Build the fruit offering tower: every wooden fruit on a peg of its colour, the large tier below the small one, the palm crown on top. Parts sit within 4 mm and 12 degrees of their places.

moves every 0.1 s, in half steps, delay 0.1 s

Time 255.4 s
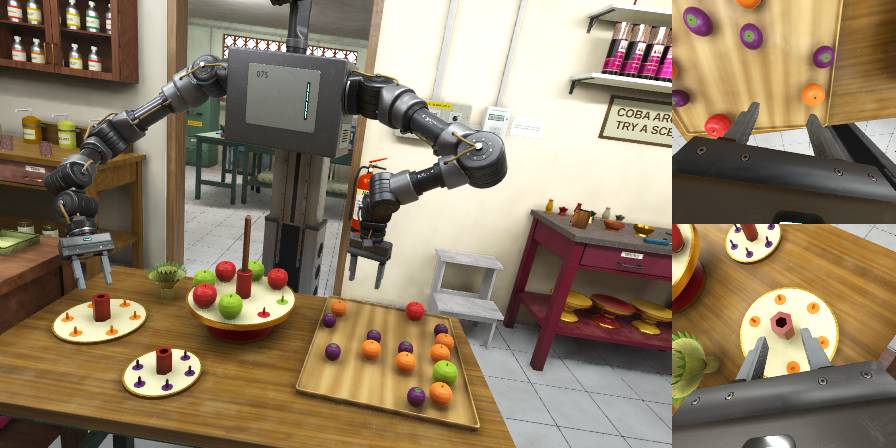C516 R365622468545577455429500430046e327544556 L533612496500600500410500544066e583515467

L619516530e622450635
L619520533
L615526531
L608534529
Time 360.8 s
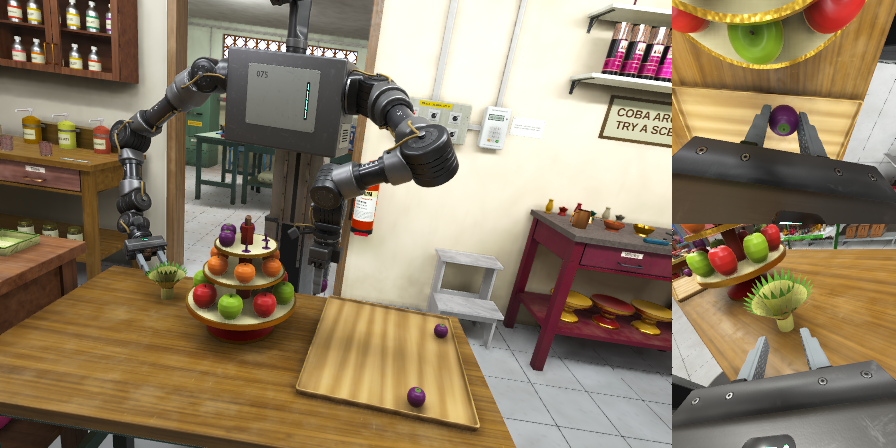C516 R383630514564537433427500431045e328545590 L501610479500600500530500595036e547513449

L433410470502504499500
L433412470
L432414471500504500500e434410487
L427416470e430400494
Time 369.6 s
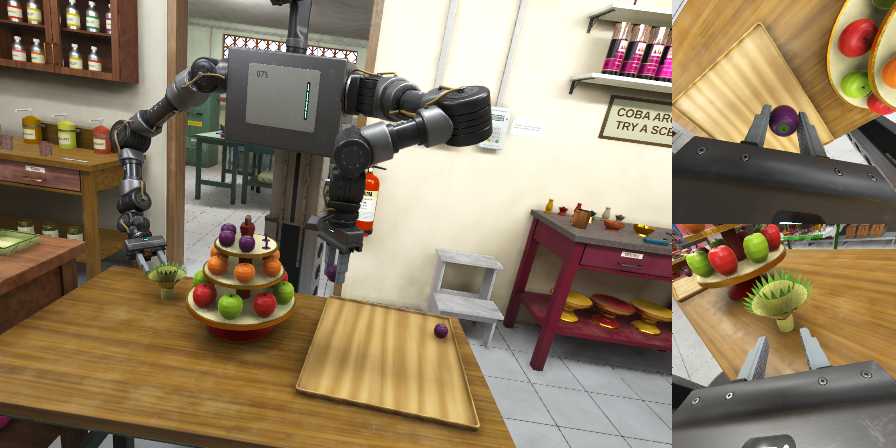C516 R383630514564537433427500431045e328545589 L509591453500600499445501583036e560493449

L412444563e383444473
L411444565e374436478
L409446566e372444487
L408450567
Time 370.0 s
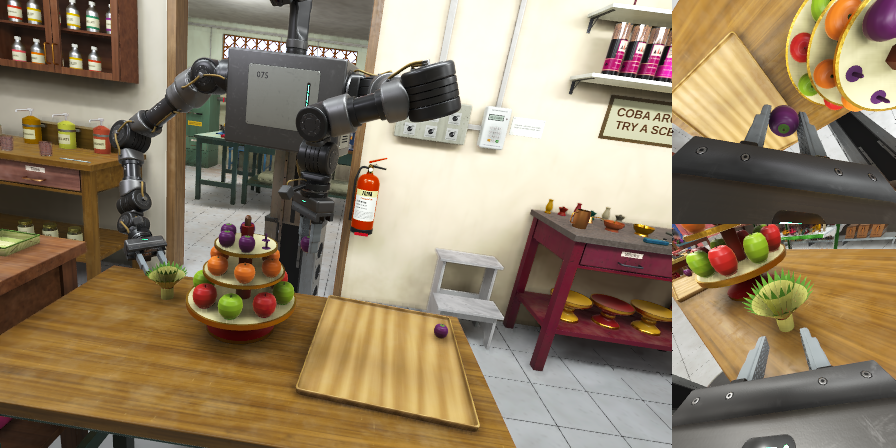C516 R383630514564537433427500431045e328545590 L490578466500600499445501583036e539483443

L409464566e370460507
L409480566e364460518
L423504554e382484521
L446526538e421518514
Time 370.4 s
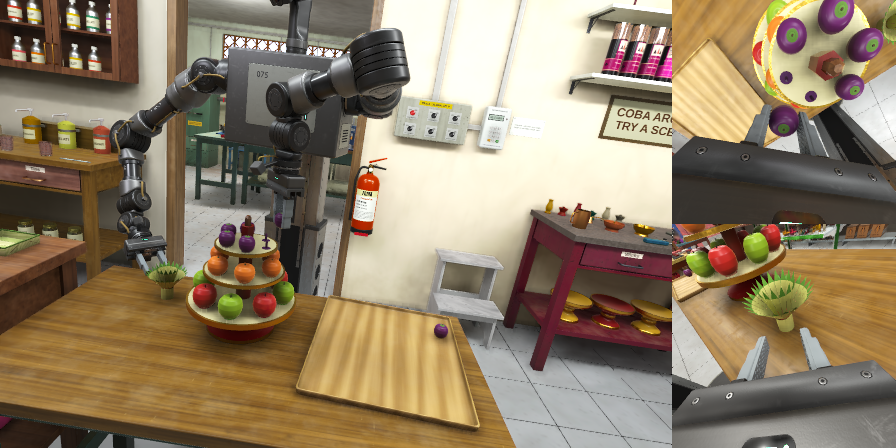C516 R383630514564537433427500431045e328545590 L472571480500600499445501583036e512474444

L470532520e458530506
L491522508
hold
hold
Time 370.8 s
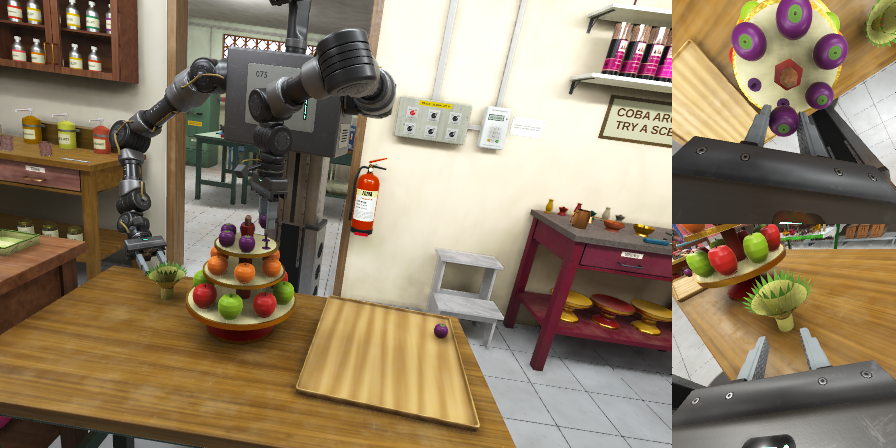C516 R383630514564537433427500431045e328545590 L464575485500600500445500583036e501478447

hold
L500518500
L502534499
L502542499
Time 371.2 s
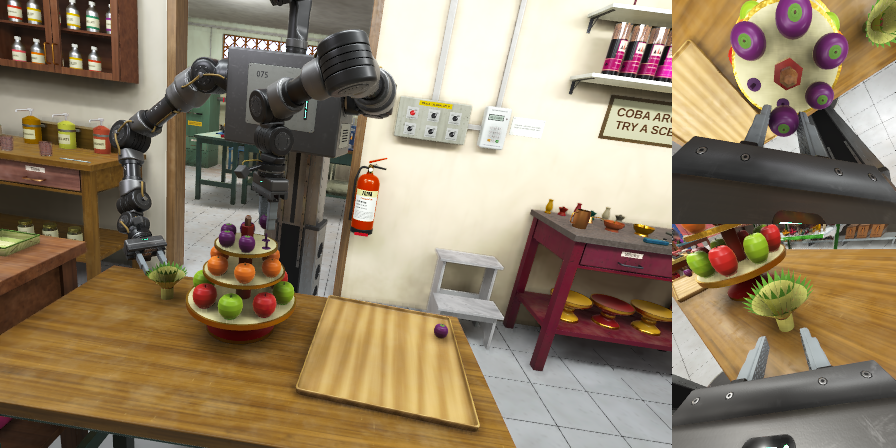C516 R383630514564537433427500431045e328545589 L464575485500600500445500583036e501479446

L502534499
L501520502
hold
L498500501
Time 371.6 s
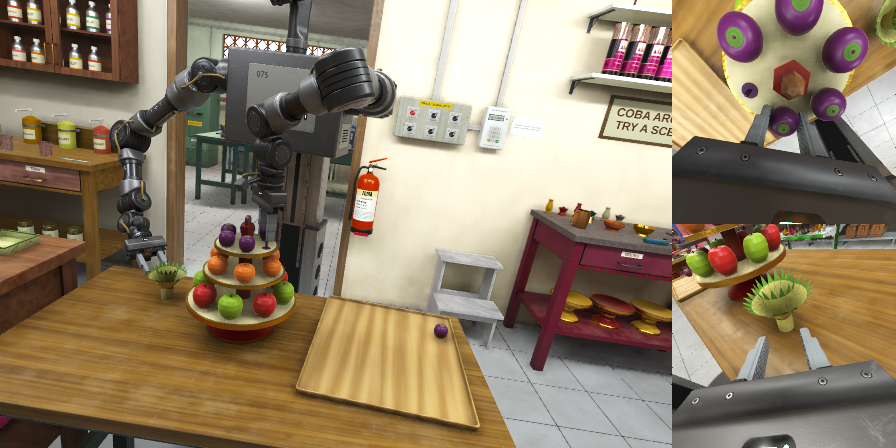C516 R383630514564537433427500431045e328545590 L464583485500600500445500583036e501485446

hold
hold
L502500499500500500510
hold
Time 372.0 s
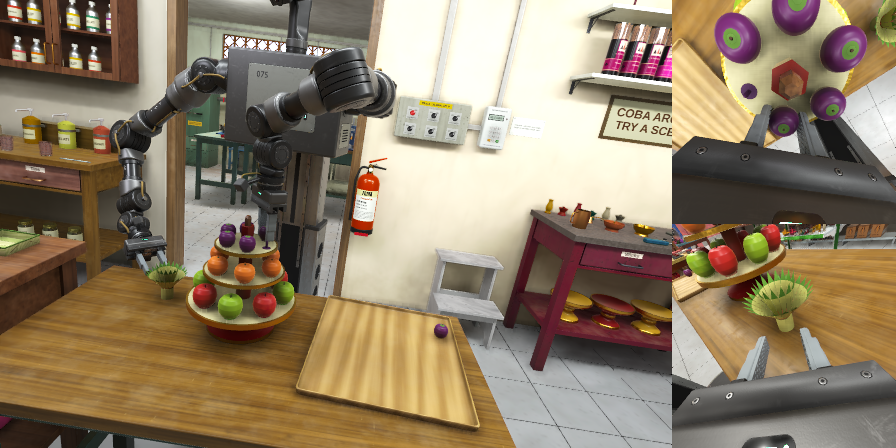C516 R383630514564537433427500431045e328545590 L464583485500600500445500583036e500485446

hold
hold
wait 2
L500486500
L500462500
